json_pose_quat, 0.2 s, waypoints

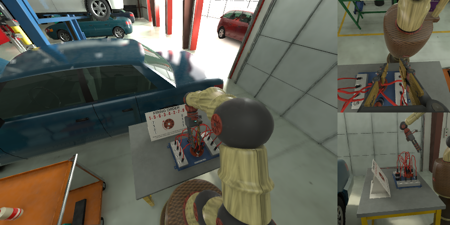R 341 -113 371, -55 2 -84, 1 100 2, 36. Base. Camera 53 165 1010, 66 -23 -71, -32 -95 0
{"arm": {"position": [0.341, -0.113, 0.371], "rotation": [0.285, -0.002, -0.958, -0.010], "gripper": 0.036}, "base": [0.000, 0.000, 0.000]}

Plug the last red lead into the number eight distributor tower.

{"arm": {"position": [0.339, -0.178, 0.369], "rotation": [0.254, -0.142, -0.956, -0.042]}, "base": [0.000, 0.001, 0.000]}
